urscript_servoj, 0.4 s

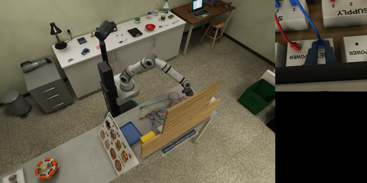R joints 57 35 85 -49 31 70, 385 -654 206, -1 -69 -72, 100 -1 0, 14. Torso joints 420. Base. Camera -477 -1093 1481, 33 53 -78, 85 -53 -1
servoj([0.9925, 0.6031, 1.4885, -0.8498, 0.5397, 1.2240])
rq_move(223)
set_torso([0.420])
set_base([0.000, 0.000, 0.0000])

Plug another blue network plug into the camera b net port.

servoj([1.0015, 0.6230, 1.4574, -0.8436, 0.5366, 1.2086])
rq_move(255)
set_base([0.000, 0.000, -0.0002])
